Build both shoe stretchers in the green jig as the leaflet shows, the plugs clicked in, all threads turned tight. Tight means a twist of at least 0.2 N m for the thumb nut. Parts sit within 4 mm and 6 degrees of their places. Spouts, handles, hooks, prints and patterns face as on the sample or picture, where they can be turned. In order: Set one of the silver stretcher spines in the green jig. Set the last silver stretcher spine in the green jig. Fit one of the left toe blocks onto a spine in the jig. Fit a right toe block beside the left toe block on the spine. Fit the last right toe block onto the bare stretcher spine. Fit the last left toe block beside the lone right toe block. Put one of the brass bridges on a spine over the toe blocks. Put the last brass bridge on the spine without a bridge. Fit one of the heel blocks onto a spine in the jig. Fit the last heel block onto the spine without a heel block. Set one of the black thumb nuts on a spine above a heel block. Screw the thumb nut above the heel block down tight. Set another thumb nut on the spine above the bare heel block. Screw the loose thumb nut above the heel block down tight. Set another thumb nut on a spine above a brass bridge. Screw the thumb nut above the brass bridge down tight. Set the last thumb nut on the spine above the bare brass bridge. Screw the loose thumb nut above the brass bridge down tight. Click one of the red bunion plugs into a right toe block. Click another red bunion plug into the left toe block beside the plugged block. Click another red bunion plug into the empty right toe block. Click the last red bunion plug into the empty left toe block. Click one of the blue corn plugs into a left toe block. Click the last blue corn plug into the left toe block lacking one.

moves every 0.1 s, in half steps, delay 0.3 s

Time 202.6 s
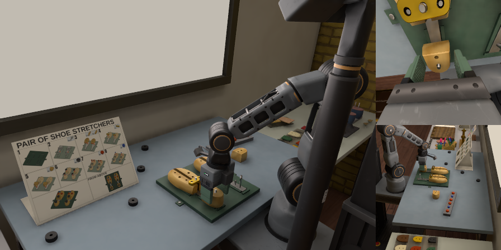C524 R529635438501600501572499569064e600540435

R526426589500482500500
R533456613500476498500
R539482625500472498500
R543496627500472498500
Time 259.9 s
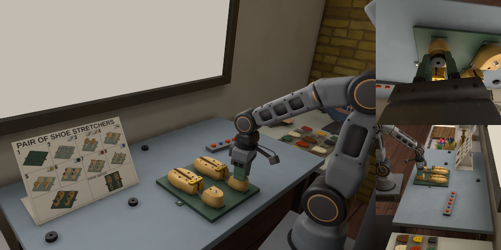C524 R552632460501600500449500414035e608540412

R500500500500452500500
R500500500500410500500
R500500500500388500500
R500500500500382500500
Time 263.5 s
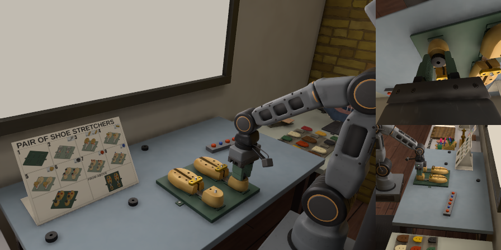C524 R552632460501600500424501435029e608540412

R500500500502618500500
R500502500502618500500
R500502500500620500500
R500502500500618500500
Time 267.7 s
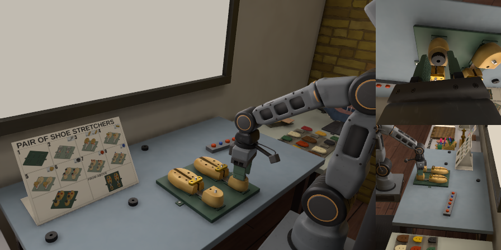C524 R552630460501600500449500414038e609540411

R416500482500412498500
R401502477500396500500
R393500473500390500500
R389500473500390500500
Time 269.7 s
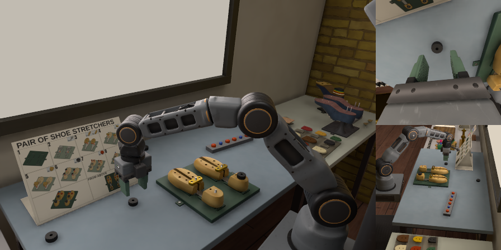C524 R467637439501600501576499565049e547564426

R500502502
hold
hold
R502506500
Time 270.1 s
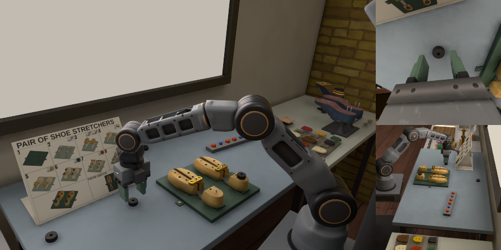C524 R466640439501600500575499566049e546565426

R502514500500500500490
R500526500
R500536500
R500532500
R500520500
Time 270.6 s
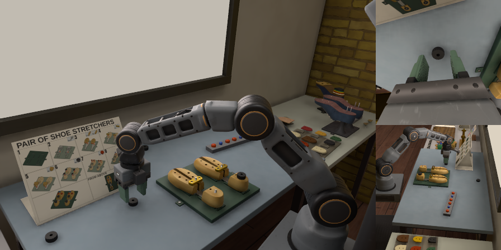C524 R466642440501600500575499566049e546565426

hold
hold
R500500500500498500479
hold
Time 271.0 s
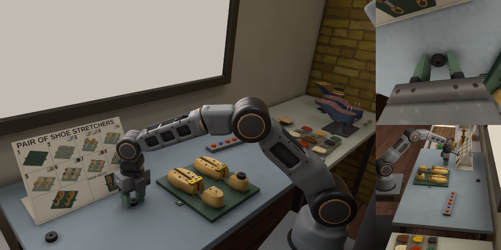C524 R466648440501600500575499566039e544567426

hold
hold
hold
hold
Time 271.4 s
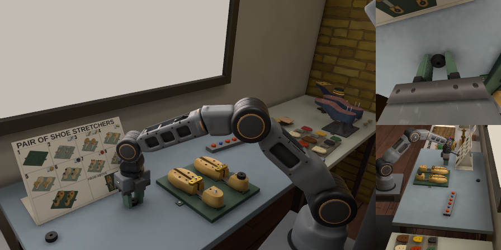C524 R466648439501600500574499567029e544567426

R500490500
R502474500
R504446500500494502500
R512422500500484500500
R524406499500464500500
R536408499500444500500
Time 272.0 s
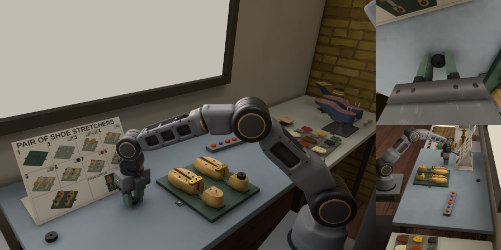C524 R466646439501600501574499567029e545566426

R546434499500428500500
R552462499500420498500
R556484499500416498500
R556494499500414500500
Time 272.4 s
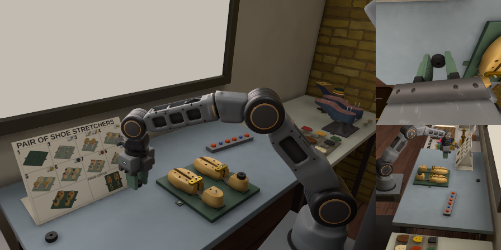C524 R471628439500600501556499583029e553559425

R554500499500414500500
R554500499500414500500
R554500499500416500500
R556500499500414500500
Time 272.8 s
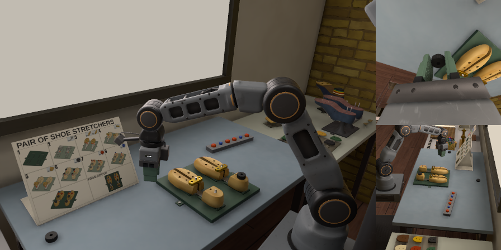C524 R482623439500600500501500600029e563551424

R556500497502414498500
R554500497502416498500
R554500497500416500500
R554500499500416500500
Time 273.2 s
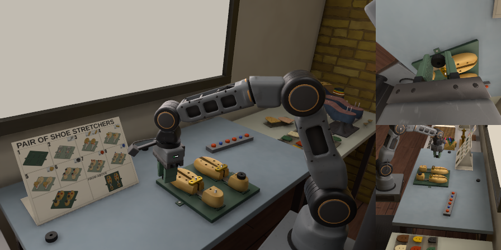C524 R493623439500600500443500582029e573546423

R554500499500414500500
R554500499500416498500
R554498499500416500500
R556498499500416500500
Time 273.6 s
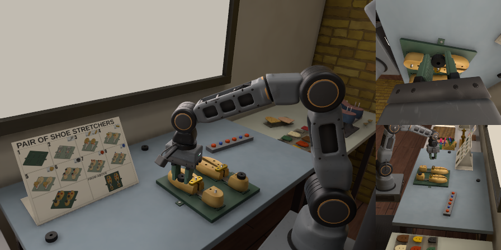C524 R505623439500600500406500535029e582543421

R556500499500416500500
R554500499502418500500
R550500499502424500500
R544502497500432498500
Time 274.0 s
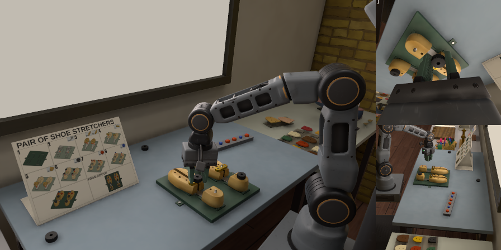C524 R516623438500600500403500476029e592540419

R532514499500450498500
R520524501500468500500
R508526500500486500500
R502520500
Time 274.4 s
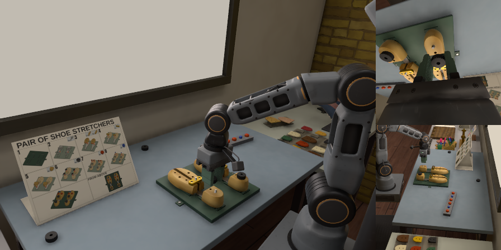C524 R526623438500600500429500429029e602540417

R500512500
R502506500
R500502500
hold
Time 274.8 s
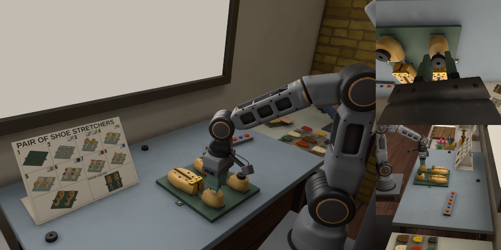C524 R529628438500600500440500420029e602540417

hold
hold
R500504500
R500510500
R500510500
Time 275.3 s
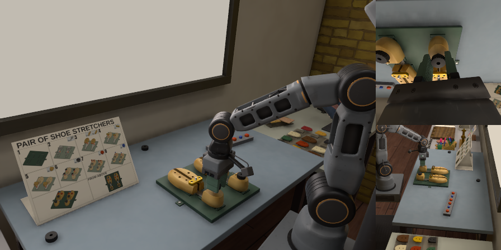C524 R529629438500600500440500420029e602540417

R500508500
R500506500
R500506500
R500508500
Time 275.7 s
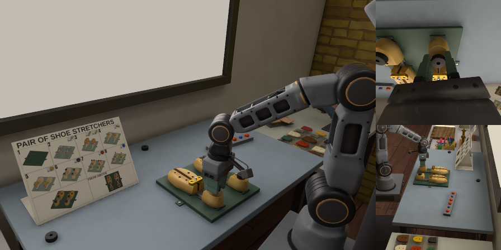C524 R529630438500600500440500420029e601540417

R500510500
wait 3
R500502500500498502500
R498492500
R498490502502500502500
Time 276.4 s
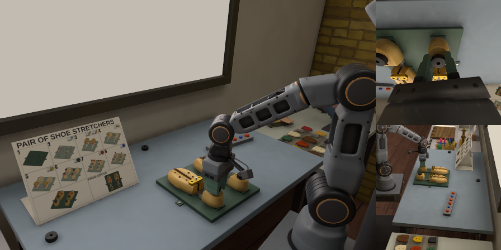C524 R529631438500600500440501420029e601540417

hold
R498496502
R498500502
R500506500
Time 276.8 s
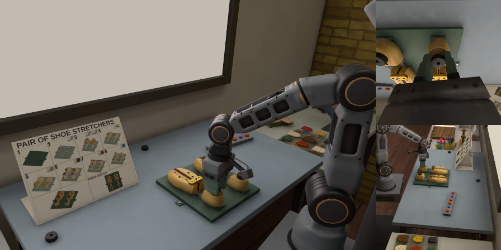C524 R529631438500600500440500420029e601540417

R500506500
R502508500
R500510500
R500510500500500500500
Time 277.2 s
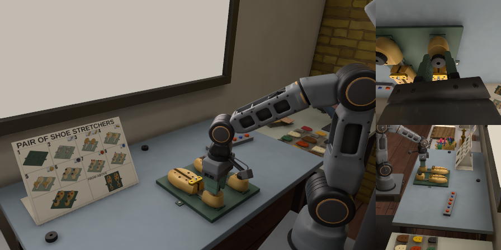C524 R529630438499600501440500420029e601540417

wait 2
R500504500502500500500
R500498500
R502496498502500502500
R504496498
R504500498
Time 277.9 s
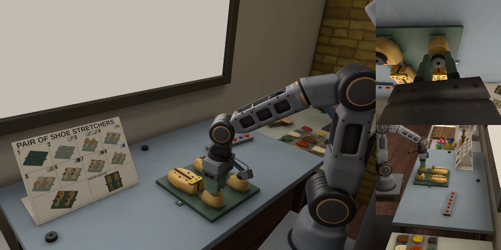C524 R529630438499600502440501420029e601540417

R502504498
R502506500
R500506500
R500506500
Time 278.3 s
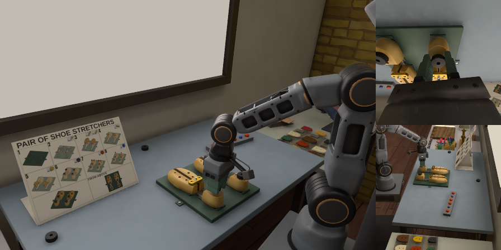C524 R529630438498600503440501420029e603540417

R500506500
R500506500
hold
hold
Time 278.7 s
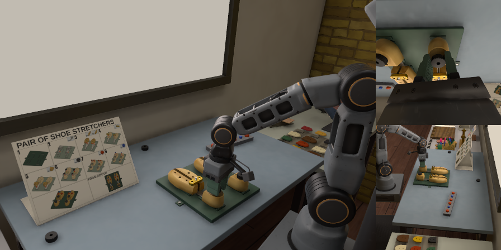C524 R529631438498600502440501420029e602540417

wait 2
R500504500500524500500
R498502500498568500500
R496502500498602502500
R496502500498612502500
R496502502496616504500
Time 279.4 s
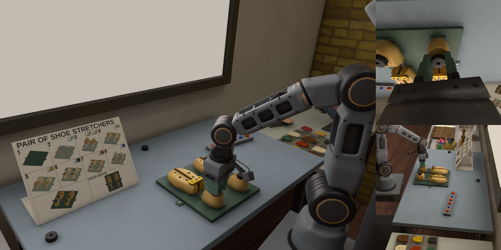C524 R529631438498600502436500423029e602540417

R496502502496616504500
R496502500496618506500
R496502500498616506500
R496502500498614506500
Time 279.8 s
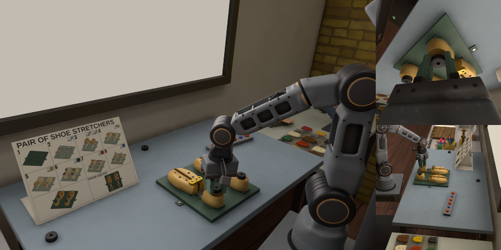C524 R529631438499600503401500487029e601540417

R496502500498616508500
R496500500498618508500
R496500502500618508500
R496500502502616506500
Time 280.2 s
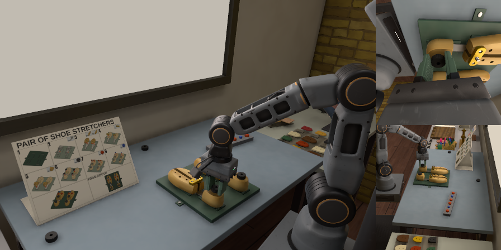C524 R529631438501600502423499564029e601540417

R498500502502616506500
R498500502500614506500
R498500502500614506500
R498500502500614506500
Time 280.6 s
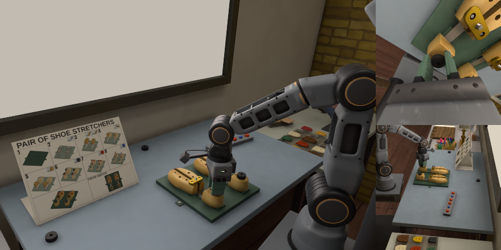C524 R529631438500600501496499600029e601540417

R498500502500614506500
R500500502498616506500
R500500500498616506500
R498500500498616504500
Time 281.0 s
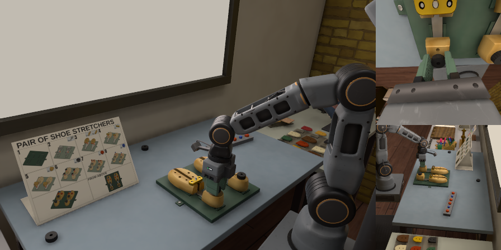C524 R529631438500600502570499572029e601540417

R498500500500616504500
R498500500500616506500
R498500500500616506500
R498500500500614506500
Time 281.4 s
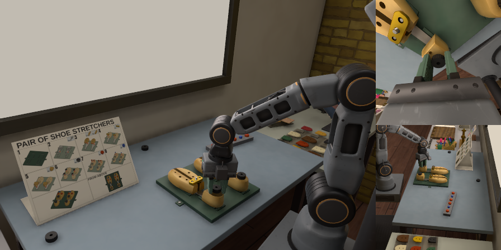C524 R529631438500600502600500498029e601540417

R498500500502614508500
R498500500502616508500
R498498500502616506500
R498498500504590506500
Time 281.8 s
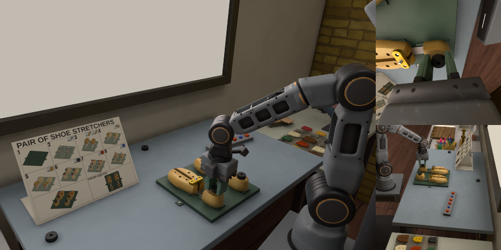C524 R529631438501600501567500426029e600540417

R498498500504546506500
hold
hold
R500498500502500500510
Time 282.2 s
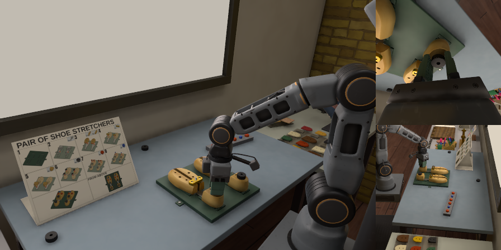C524 R529631438500600501496501400029e601540417

R500498500502500500509
hold
hold
hold
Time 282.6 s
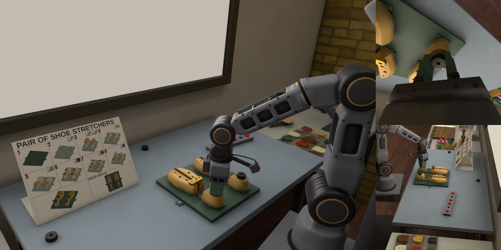C524 R529631438499600501490501400029e601540417

hold
R500502500500492500500
R500500500502452500500
R500500500502410498500
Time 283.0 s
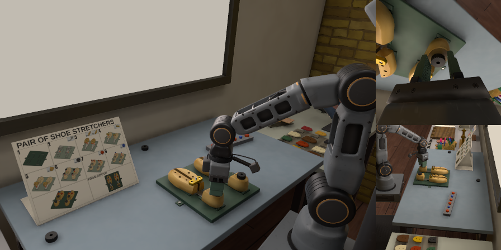C524 R529631438499600502490502401038e602540417

R500500500502386498500
R500500502502382498500
R500500502502382498500
R500500500502382498500
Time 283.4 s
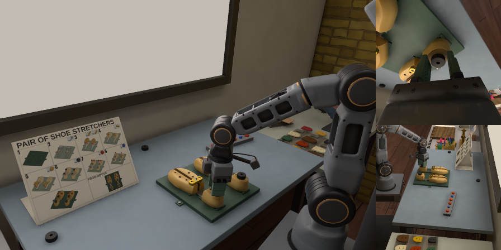C524 R529631438498600503522503403038e602540417

R500500500504382498500
R500500500504380498500
R500500500504380498500
R500500500502382496500
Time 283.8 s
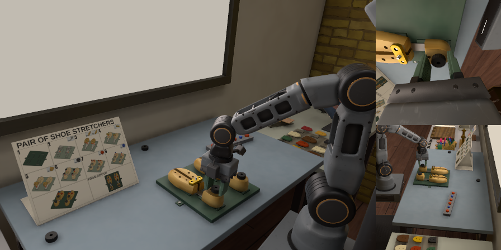C524 R529631438498600502588502452038e602540417

R500498500502382496500
R500500500502382498500
R500500500502380498500
R500500500504380498500
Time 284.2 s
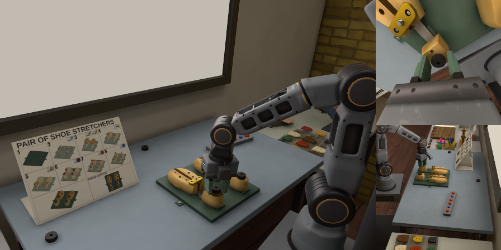C524 R529631438498600502594501534038e602540417

R498500502504382498500
R500500500504382498500
R500500500502382496500
R500500500502380496500
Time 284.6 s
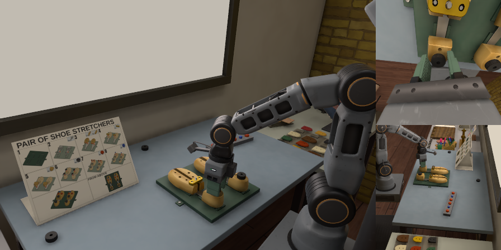C524 R529631438498600502536499593038e602540417

R500500502502380498500
R500500500504382498500
R500500500504380498500
R500500500504380498500
